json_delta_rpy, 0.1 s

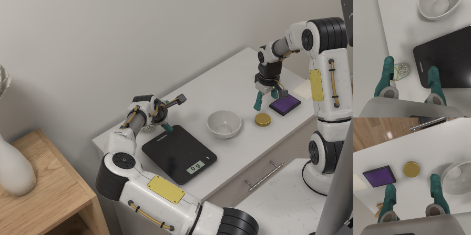R 423 -354 108, -1 1 -100, 0 100 1, 72. L 571 -43 139, 28 -56 -78, -70 44 -57, 72. Camera -247 511 1113, 57 -42 -71, -64 -77 -6

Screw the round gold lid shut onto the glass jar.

{"right": {"position": {"x": 1.9, "y": -1.3, "z": -6.2}}, "left": {"position": {"x": 2.4, "y": -1.2, "z": -0.8}, "rotation": {"roll": -1.8, "pitch": 0.5, "yaw": 2.1}}}
